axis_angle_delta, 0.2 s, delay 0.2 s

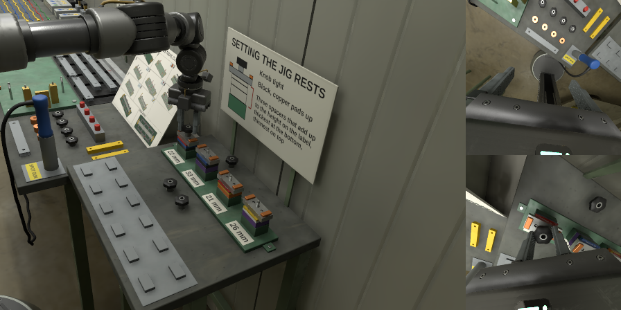R 656 -309 102, 0 0 -100, 35 -94 0, 34. L 352 160 349, 0 0 -100, 0 -100 0, 110. Base. Camera -126 -1008 683, 70 48 -53, 61 -79 10

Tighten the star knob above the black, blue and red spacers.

right position: 0.0 0.0 -0.1; rotation: 0.00 0.00 -1.00 38.7; gripper: 2.3
left position: 0.0 0.0 0.0
